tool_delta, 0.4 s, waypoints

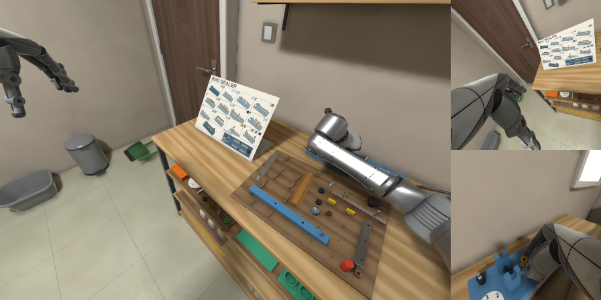R 494 483 591, 15 85 50, 97 -3 -24, 6, tips 16 36 134, 17 67 136, 7 49 68, -11 46 60. L -373 156 356, 0 100 0, -6 0 -100, 104, tips 9 10 133, 25 -112 135, 6 -113 135, -11 -113 131. Base. Camera 570, 0 65 76, 100 0 0

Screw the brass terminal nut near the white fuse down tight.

R500502502528501454504t500497500i500501500m500500500r500500500 L500500500500500500500 B500500500
